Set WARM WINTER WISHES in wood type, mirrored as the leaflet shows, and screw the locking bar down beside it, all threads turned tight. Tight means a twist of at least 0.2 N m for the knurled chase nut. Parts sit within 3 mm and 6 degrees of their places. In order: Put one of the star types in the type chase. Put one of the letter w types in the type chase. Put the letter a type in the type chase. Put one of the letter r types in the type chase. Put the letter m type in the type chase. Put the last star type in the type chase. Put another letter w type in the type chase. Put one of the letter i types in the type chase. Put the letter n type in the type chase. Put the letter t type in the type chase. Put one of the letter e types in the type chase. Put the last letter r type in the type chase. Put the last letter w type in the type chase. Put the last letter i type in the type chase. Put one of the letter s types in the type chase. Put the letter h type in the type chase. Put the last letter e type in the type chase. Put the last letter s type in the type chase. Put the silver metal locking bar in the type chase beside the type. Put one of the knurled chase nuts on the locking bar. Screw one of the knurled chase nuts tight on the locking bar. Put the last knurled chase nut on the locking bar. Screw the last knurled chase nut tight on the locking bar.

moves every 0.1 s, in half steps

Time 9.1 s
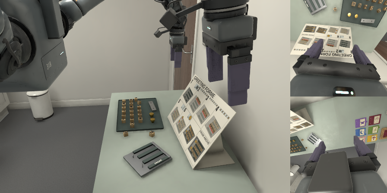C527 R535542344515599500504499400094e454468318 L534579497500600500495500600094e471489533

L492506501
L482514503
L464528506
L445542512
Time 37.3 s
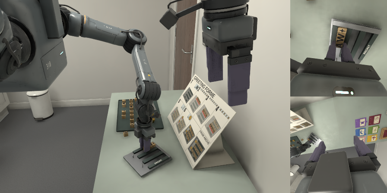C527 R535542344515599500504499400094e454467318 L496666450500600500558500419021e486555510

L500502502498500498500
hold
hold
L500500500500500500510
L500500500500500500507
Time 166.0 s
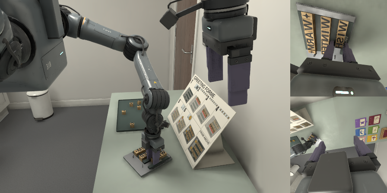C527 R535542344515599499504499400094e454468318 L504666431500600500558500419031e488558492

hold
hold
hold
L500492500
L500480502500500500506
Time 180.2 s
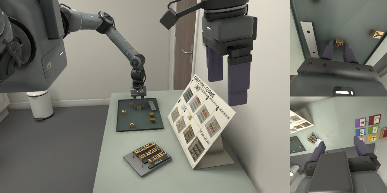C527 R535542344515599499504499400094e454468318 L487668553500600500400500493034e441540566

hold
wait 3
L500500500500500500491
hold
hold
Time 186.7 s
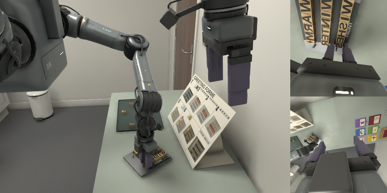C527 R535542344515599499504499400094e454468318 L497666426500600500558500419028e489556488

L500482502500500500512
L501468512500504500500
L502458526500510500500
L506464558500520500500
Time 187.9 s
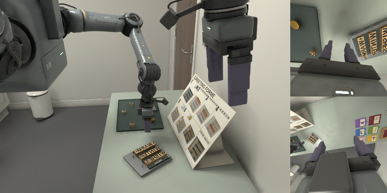C527 R535542344515599500504499400094e454468318 L500656480500600500494500400040e480539533

L506500622500556500500e437498584
L508500622500556500500e435498576
L508502622500556500500e436498566
L508502622502556500500e434500560
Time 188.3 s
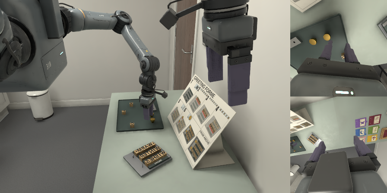C527 R535542344515599500504499400094e454468318 L501656507500600500453500412040e466538551

L506500622500556500500e443496548
L506500620500554500500e448490539
L508498622500552498500e448496535
L506500622500550500500
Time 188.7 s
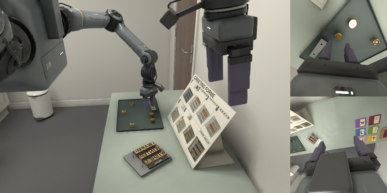C527 R535542344515599500504499400094e454468318 L503656534500600500422500438040e453537561

L506500620502548500500
L509500614500542498500e475502514
L507502606500538500500
L504508592502530500500
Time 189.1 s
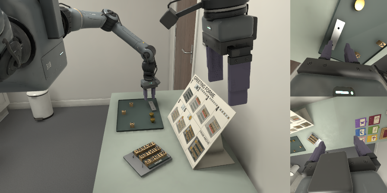C527 R535542344515599500504499400094e454468318 L503657560500600500406500467040e448537563

L507512572502522500500
L501520550500516500500
L502524534500512500500
L501522518
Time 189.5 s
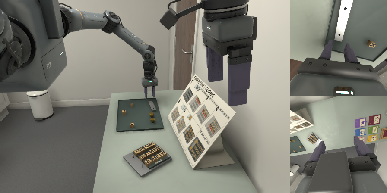C527 R535542344515599499504499400094e454468318 L504661573500600500402500480040e451540562

L502516504500504500500
L500510500
L500506500
hold
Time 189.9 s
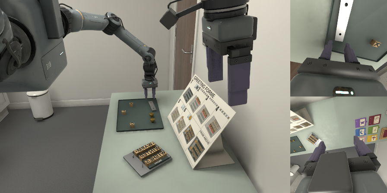C527 R535542344515599499504499400094e454468318 L505663573500600500402500482040e452541561

hold
L500500500
hold
L500502500
L500508500
L500516500
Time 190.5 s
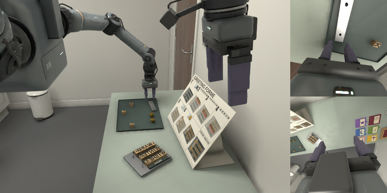C527 R535542344515599499504499400094e454468318 L505664573500600500402500482040e452542560

L500524500
L500526502
L500522500
L500512500500500498460
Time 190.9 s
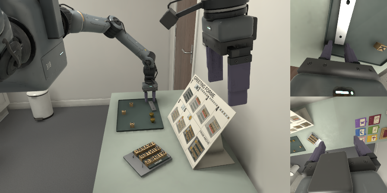C527 R535542344515599499504499400094e454468318 L505669573500600500402500482040e454546558

L500506500
L500504502
hold
hold
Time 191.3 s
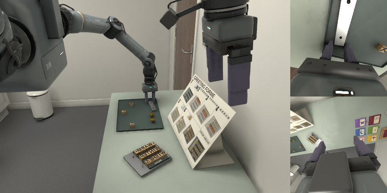C527 R535542344515599499504499400094e454468318 L505670573501600500402500482029e454546558

hold
hold
hold
L500492500
L500484500
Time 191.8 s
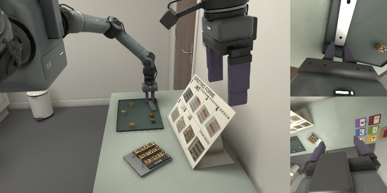C527 R535542344515599499504499400094e454468318 L504670573500600500402500482027e454546559

L500478500
L500474500
L500476500
L500482500
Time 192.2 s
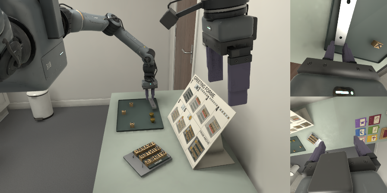C527 R535542344515599500504499400094e454468318 L505664573501600500402501482027e452542561

hold
hold
hold
hold
L502492500
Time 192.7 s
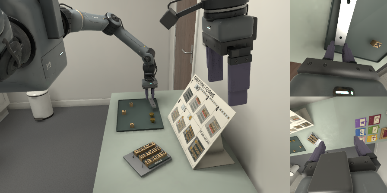C527 R535542344515599499504499400094e454468318 L504664573500600500402500482027e451542561

L500480498
L497460488500498500500
L492448470500496502500
L488454437500494500500
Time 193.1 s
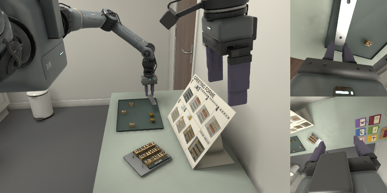C527 R535542344515599500504499400094e454468318 L504655568500600501402500480027e448537564

L480468405498492500500
L475482389498490502500
L477492385500488500500
L476498381500488500500e516498493
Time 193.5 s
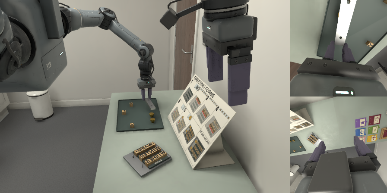C527 R535542344515599499504499400094e454468318 L498651544500600501404501472027e444535566

L474500381498490500500
L476498381498488500500
L474500381498488502500
L476500381498488500500
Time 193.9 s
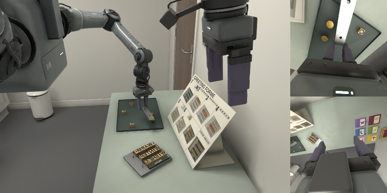C527 R535542344515599499504499400094e454468318 L493651520500600500407500464027e452537562

L476498381498486500500
L474498381500488500500e563518450
L474498381500488500500e566520442
L474500383498488500500e564524434
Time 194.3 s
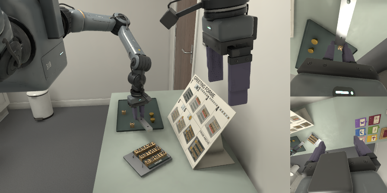C527 R535542344515599499504499400094e454468318 L487651490500600500411500454027e465541551

L474500383498488500500
L476498381498488500500
L476498381500488500500
L477502385500490500500
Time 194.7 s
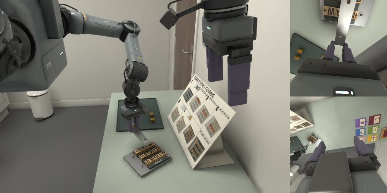C527 R535542344515599499504499400094e454468318 L482651464500600500415500447027e479548533

L477506391500492500500
L480514411500494500500
L486526433498494500500
L494534464
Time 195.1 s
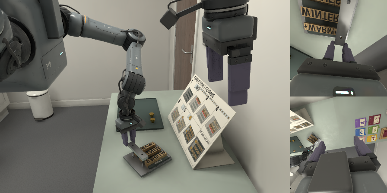C527 R535542344515599499504499400094e454468318 L478655446500600500418500442027e485555514

L497536488
L500528498
L500518500
L502510500
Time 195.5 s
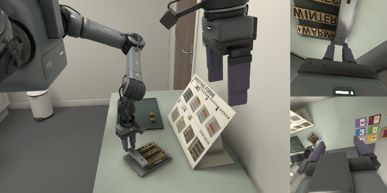C527 R535542344515599499504499400094e454468318 L478661445500600500418500442027e484559512

L500506500
hold
hold
hold
L500502500
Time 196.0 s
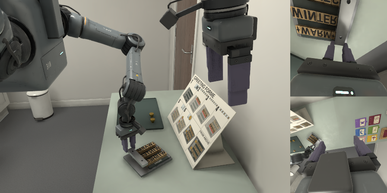C527 R535542344515599499504499400094e454468318 L478662445500600500418500442027e484560512

L500506500502500500500
L500508500
L502508500
L500506502
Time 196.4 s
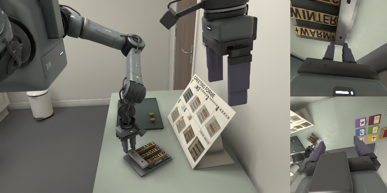C527 R535542344515599499504499400094e454468318 L478663445500600501418500442027e484561511

L500504500
L500502500
hold
L500500500
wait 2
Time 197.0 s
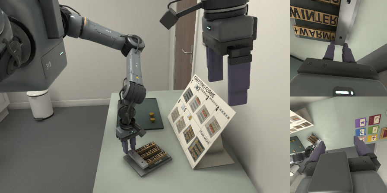C527 R535542344515599499504499400094e454468318 L478664445500600501418500442027e484561511

L500504500
L500508500500500502500e503498492
L500510500
L502510500
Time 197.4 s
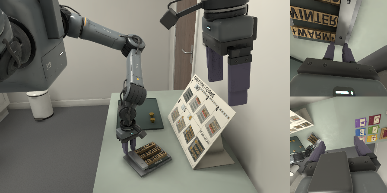C527 R535542344515599499504499400094e454468318 L478666445499600501418500442027e484561510

L500508500
L500506500
hold
hold
L500502500502500500510
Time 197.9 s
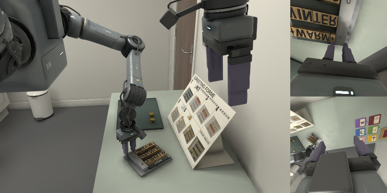C527 R535542344515599499504499400094e454468318 L478667445499600501418500443027e484562510

L500502500502500500506
hold
hold
hold
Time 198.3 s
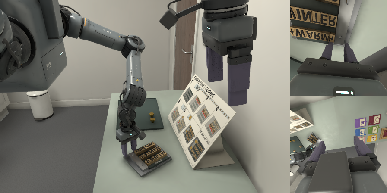C527 R535542344515599499504499400094e454468318 L478667445499600502418500443037e484562509

hold
hold
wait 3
L500494500
L500482502500498500505
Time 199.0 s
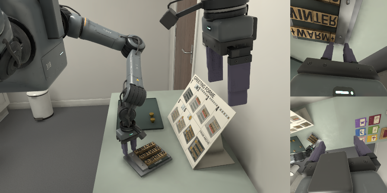C527 R535542344515599499504499400094e454468318 L478666445499600502418500442033e484561509

L502466506500494500500
L507456516498488500500
L519460541498476500500
L529472570500460500500
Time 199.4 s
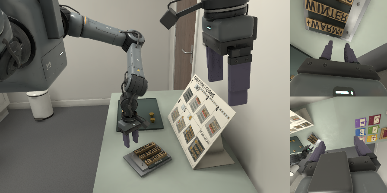C527 R535542344515599499504499400094e454468318 L480658450500600501425500434038e484557516

L538486594500444500500
L545496607500432500500
L547498611500424500500
L549498611500420500500
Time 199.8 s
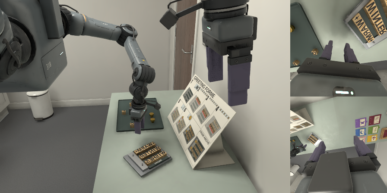C527 R535542344515599500504499400094e454468318 L489656473499600500466500406038e475553536

L549500611500420498500
L545500609500422498500
L541502602500432500500e461484545
L540502588500444500500e472488530
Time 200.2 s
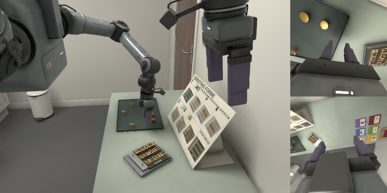C527 R535542344515599500504499400094e454468318 L501656499499600500529500404038e464550550

L535506574500454498500e477494521
L526514562500464498500
L519518545500476500500
L514520529502484500500
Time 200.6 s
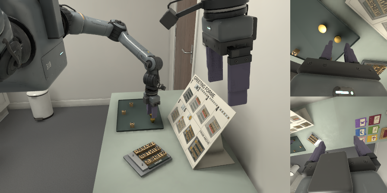C527 R535542344515599500504499400094e454468318 L506659512500600500552500415038e460549553

L507520514502490500500
L500518504500496500500
L500512500
L500506500
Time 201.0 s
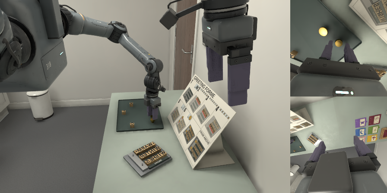C527 R535542344515599499504499400094e454468318 L506662513500600500555500417038e460551552

hold
hold
hold
L502506500
L502512500
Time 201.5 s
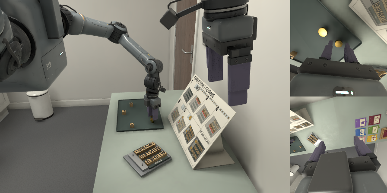C527 R535542344515599499504499400094e454468318 L507664513500600500555500416038e460551552

L500516500
L500518502
L500514502
L500508500500498500462
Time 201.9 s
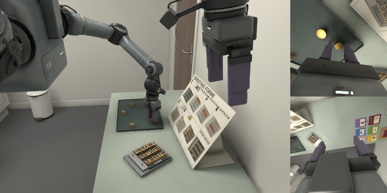C527 R535542344515599499504499400094e454468318 L507667513500600500555500416038e461553551

L500504500
L500504500
hold
hold
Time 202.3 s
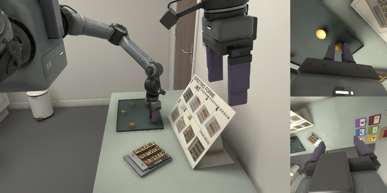C527 R535542344515599499504499400094e454468318 L507667513500600500556500417024e461554551

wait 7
L498494500
L498482500
L502460498
L499444492
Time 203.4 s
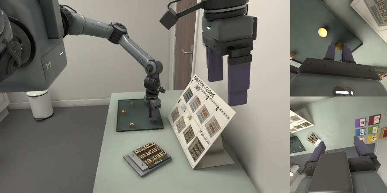C527 R535542344515599499504499400094e454468318 L506663513500600500556500417024e460551552

L490446469
L478460439
L470476408e529500476
L463488388
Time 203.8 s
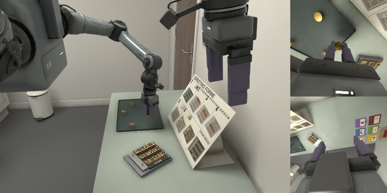C527 R535542344515599500504499400094e454468318 L502654500500600500556500417024e462549551

L460494380
L460498382
L460498382
L460498380e551522421
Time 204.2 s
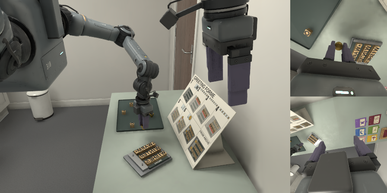C527 R535542344515599499504499400094e454468318 L493653474500600500556500417024e472555538

L460498382e558504406
L463498386e558494398
L468504400e546494405
L473510420e527508420
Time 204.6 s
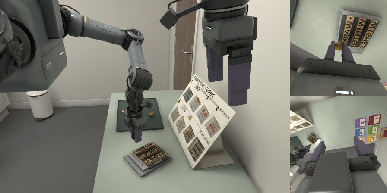C527 R535542344515599499504499400094e454468318 L485653449500600500556500417024e484555516

L480516443e510518443
L486522463e503518460
L493522480e499516478
L499518492
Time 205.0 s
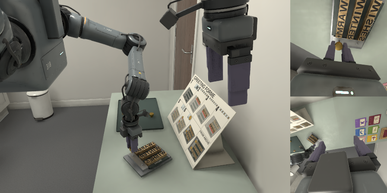C527 R535542344515599499504499400094e454468318 L482657440500600500556500417024e485559507

L500512498
L500506500
hold
hold
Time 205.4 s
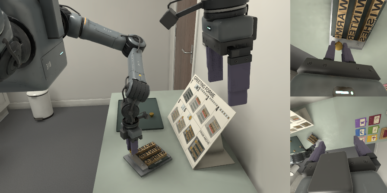C527 R535542344515599499504499400094e454468318 L482659439500600500556500417024e485560506

hold
L500504502500454500500
L500508502500408500500
L498508502500396500500
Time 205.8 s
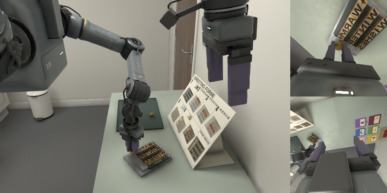C527 R535542344515599500504499400094e454468318 L482660439500600500586500449024e483564508

L498504500500396500500e496508500
L498504498500394500500e502500496
L498502498500396500500e502498496
L500500498500396500500e498504498
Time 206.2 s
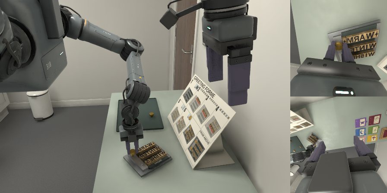C527 R535542344515599499504499400094e454468318 L482661439501600500596499527024e482565508

L500500498500394502500e502498498
L500502500498394502500e498502502
L500502500498394500500
L498504500500394500500
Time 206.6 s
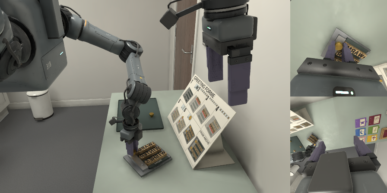C527 R535542344515599499504499400094e454468318 L482661439500600500546500589024e481567508

L498504500500410500500
L498504500500490500500e500500498
L500504500500572500500e516478493
L500504500500608500500
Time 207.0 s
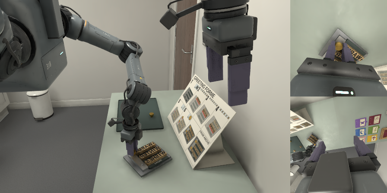C527 R535542344515599500504499400094e454468318 L482661440500600500554500584024e481568509

L500504500500616500500
L500504500500618500500e519468487
L500504498500618500500
L500504498500618500500
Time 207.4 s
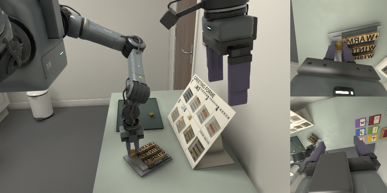C527 R535542344515599500504499400094e454468318 L482661440500600500599500511024e485561506

L500504498500618500500
L500504498500618500500
L500504498500618500500
L500504498500618500500
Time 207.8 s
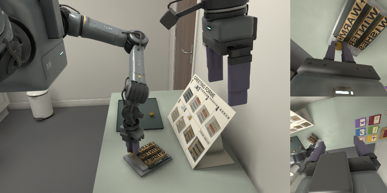C527 R535542344515599499504499400094e454468318 L482661440500600500572500430024e488555503

L498504498500618500500
L498504498500618500500e516460473
L498504498500618500500
L498504498500618500500
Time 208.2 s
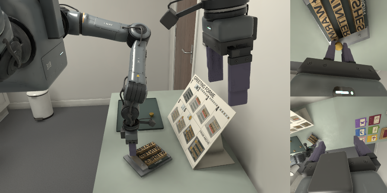C527 R535542344515599499504499400094e454468318 L482661439500600500502500400024e491547497

L498504498500616500500e507478482
L498504498500616500500e502494494
L498504498500618500500e500500498
L498504500500618500500e502496494
